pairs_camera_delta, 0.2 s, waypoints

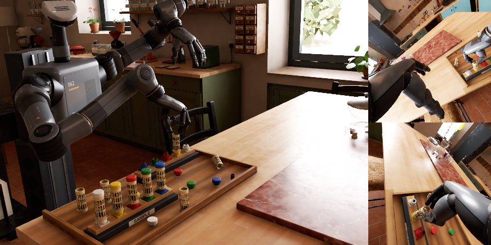R -30 24 1306, 4 95 32, 100 -5 4, 19, tips 17 28 124, 25 63 125, 6 63 125, -13 40 65. L 6 -234 1459, 5 95 30, -80 -14 58, 96, tips 17 13 122, 29 -106 123, 6 -107 125, -18 -107 121. Camera 549, -4 -95 -30

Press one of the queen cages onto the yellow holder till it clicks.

R: position x=-2 y=-3 z=+0 rotation rx=-0.9 ry=+0.2 rz=-0.4 grip=-9 thumb thumb_x=+0 thumb_y=+6 thumb_z=+0 index index_x=-1 index_y=-6 index_z=-1 middle middle_x=+0 middle_y=-5 middle_z=+0 ring ring_x=+0 ring_y=+0 ring_z=+2
